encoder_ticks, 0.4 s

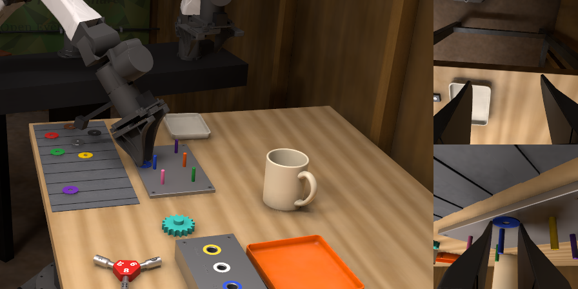R joints 24 49 71 22 82 -9, 583 -54 841, 50 36 -78, -58 81 0, 28. L joints 18 7 100 73 90 18, 308 207 963, 0 1 -100, -1 100 1, 75. Camera 1799 -567 1493, -79 44 -42, 46 89 7
2318,2611,2852,2299,2986,1941,28,2250,2131,3182,2877,3077,2255,75

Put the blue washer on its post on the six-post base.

2318,2597,2819,2353,2986,1941,25,2250,2131,3182,2877,3077,2255,75
